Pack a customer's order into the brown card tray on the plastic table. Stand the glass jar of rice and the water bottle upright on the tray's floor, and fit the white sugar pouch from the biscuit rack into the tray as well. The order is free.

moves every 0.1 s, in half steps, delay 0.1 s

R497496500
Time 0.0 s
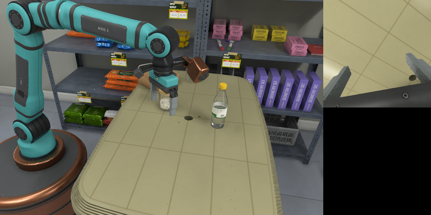C532 R506618438500600500446500584110

R492500515502502496500
R484508536503506492500
R470518569505510482500
R461526598507514475500
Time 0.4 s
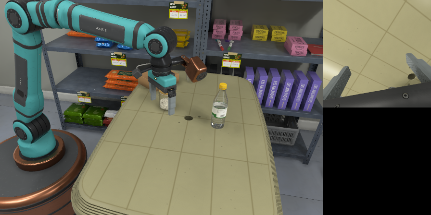C532 R504620443504600501448501586110

R452532624509518468500
R447538640512522465500
R451542650514522461500
R459542656514524461500
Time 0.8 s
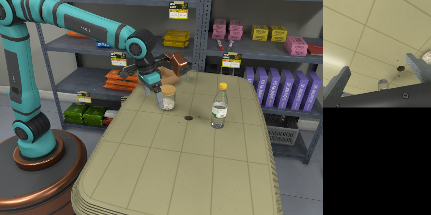C532 R496627466524597506460505591110

R473542660515524460500
R485542662515524460500
R498540661515522460500
R509540662514522461500
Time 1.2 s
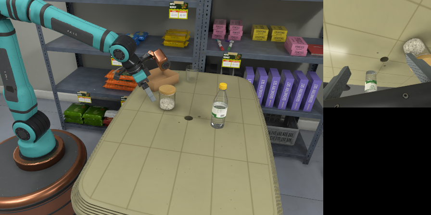C532 R492634494548588508475505597110

R517536656512522463500
R522534646512520465500
R519526622510516469500
R514520594509512476500
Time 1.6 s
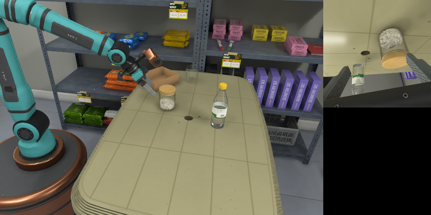C532 R496641519565575506488502599110

R509510559505506485500
R502504530505502493500
R501498510503500497500
hold
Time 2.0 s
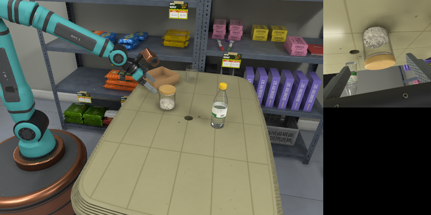C532 R497643527570571506491500600110

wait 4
R497496500
hold
hold
hold
R513512499
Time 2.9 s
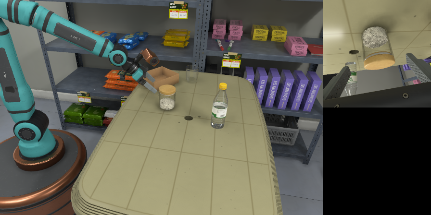C532 R497642527570571506491500600110

R528528502
R542544503
R546546504
R544544504
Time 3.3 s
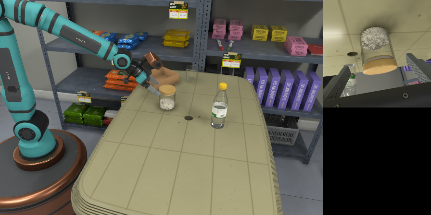C532 R503649527570571506491500600110

R541540504
R537538502
R532534503
R521522503
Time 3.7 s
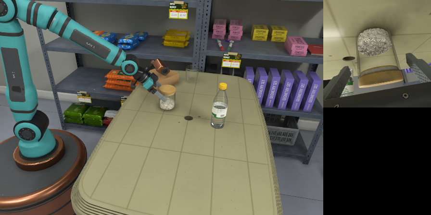C532 R510656528570571506491500600110

hold
hold
R497494500500500500491
hold
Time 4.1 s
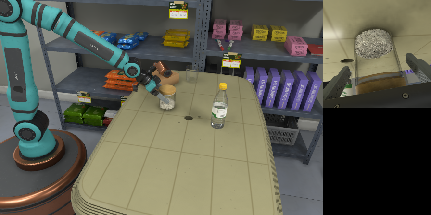C532 R512658528570571506491500600101

R499496498500500500491
hold
R497498500499500498491
hold
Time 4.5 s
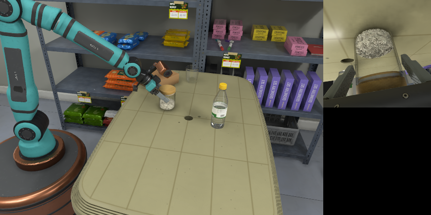C532 R512657528570571506491500600083

R497498500500500500491
hold
hold
hold
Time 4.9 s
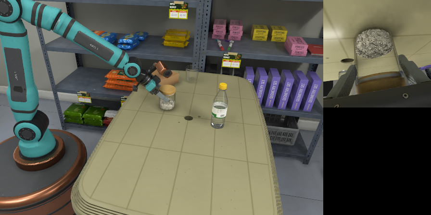C532 R512657528570571506491500600083

R498474501
R498448501
R498414501
R495396504500500497500
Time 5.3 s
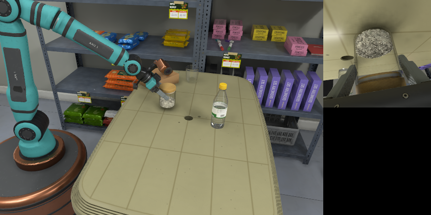C532 R512651528570571506491500600083

R497392524
R498402552500502497500
R498434592500506497500
R499468623500508497500
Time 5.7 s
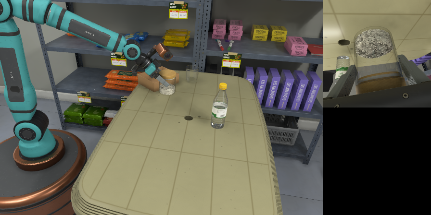C532 R512635536570571505493500600083

R498492643502508499500
R499500650500508500500
R499502650500508500500
R499504650502510499500
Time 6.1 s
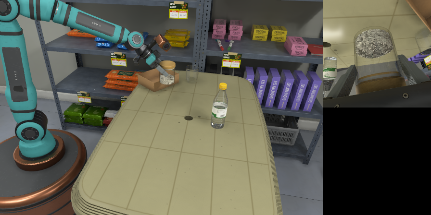C532 R512635561570571501498501600083

R499504650502510499500
R498504649502508499500
R499502642502508499500
R499502629502506499500
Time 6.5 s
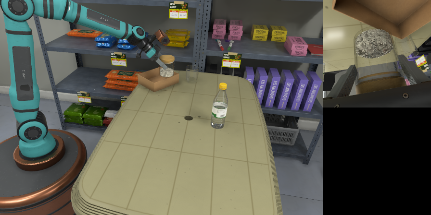C532 R512636587571571497504500600083

R499500605502506499500
R498498576
R497496542
R499496517500500500500
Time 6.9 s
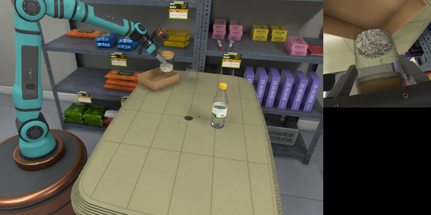C532 R512637603571570495507500600083

hold
R499496498
hold
R499498498
R500512497
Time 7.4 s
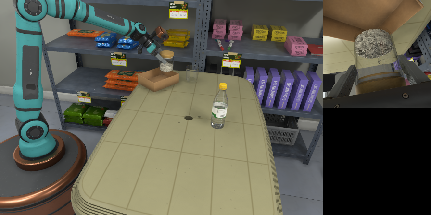C532 R512637603571571495507500600083

R502532496
R502548496
R500554497
R499554498
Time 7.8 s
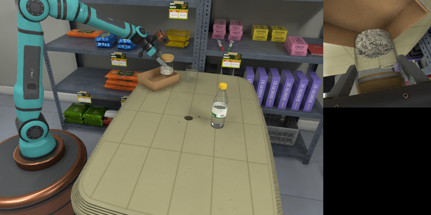C532 R513645603571571495507500600083

R499554498
R502548499
R506536498
R510520496
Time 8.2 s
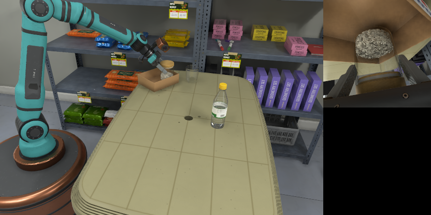C532 R513654603571571495507500600083

R512510495
R512502495
R509500498
R506498498
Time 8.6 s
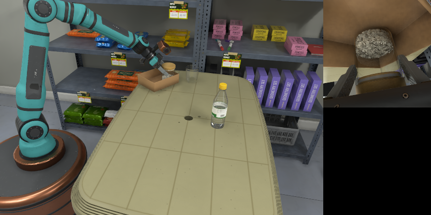C532 R516656602570571495507500600083

hold
hold
hold
R499498498500500500523
hold
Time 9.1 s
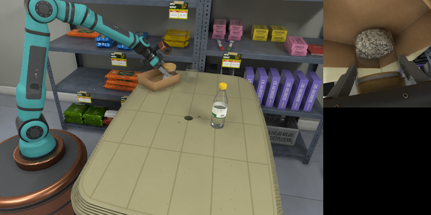C532 R516656602570571495507500600083

hold
hold
R497496500
R487482501
R474466501
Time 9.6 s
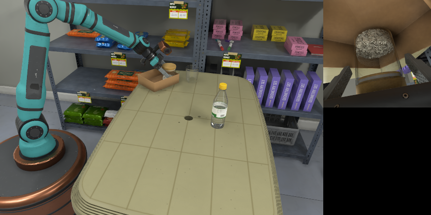C532 R516656602570571495507500600106

R462448502
R453438504
R446426505
R439416503
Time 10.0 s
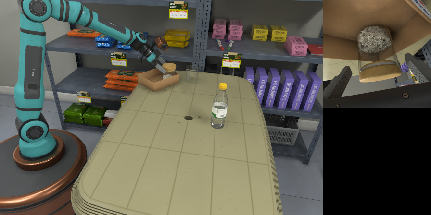C532 R510648602571571495507500600106

R436410503
R436412503
R447428504
R460446503
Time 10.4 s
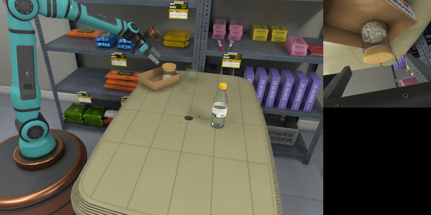C532 R499633603571571495507500600106

R477470501
R489484499
hold
hold
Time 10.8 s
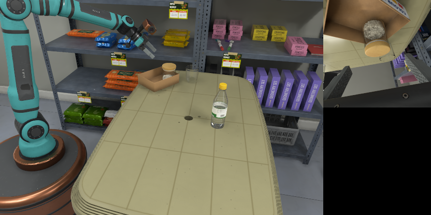C532 R495628603570571495507500600106

R481504512500492500500
R457514527501480502500
R424526550503466503500
R402534567505454506500
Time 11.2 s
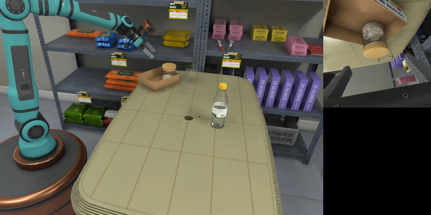C532 R491630606570571500500500600106

R384538583507446508500
R375540588508442509500
R374538584509442508500
R376536577508444506503
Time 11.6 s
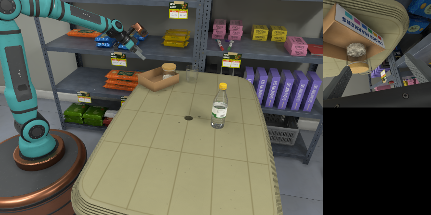C532 R471636620564574523469497595106

R382534566504448505500
R386536561501450502500
R389542555500452500500
R392548553499454498500
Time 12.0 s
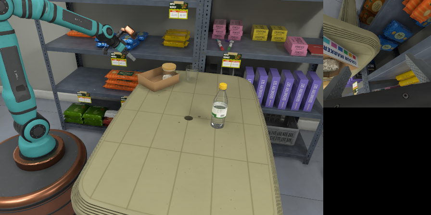C532 R451643632552574542442495581109

R393566548497458497500
R396582549497462497500
R402602546496466495500
R409616542495470497500
